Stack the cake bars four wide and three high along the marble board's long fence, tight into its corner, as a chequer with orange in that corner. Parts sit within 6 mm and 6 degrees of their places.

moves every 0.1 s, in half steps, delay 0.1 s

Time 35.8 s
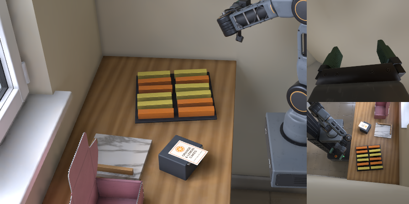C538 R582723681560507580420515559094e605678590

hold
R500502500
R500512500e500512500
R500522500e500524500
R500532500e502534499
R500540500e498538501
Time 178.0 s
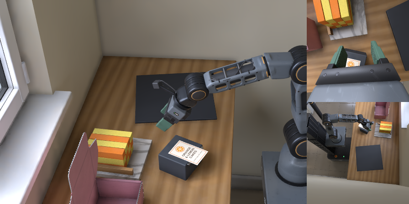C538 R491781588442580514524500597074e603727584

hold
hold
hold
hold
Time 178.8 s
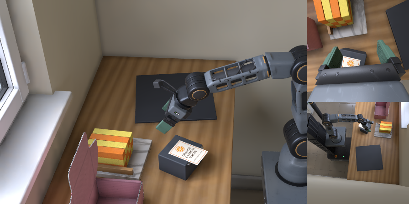C538 R491781588443581514524500597094e603727584

hold
hold
hold
hold
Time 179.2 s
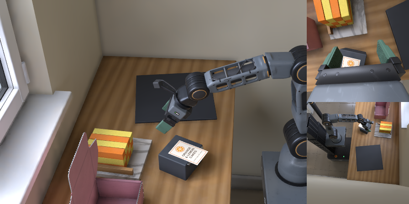C538 R491781588443581514524500597094e603727584

done
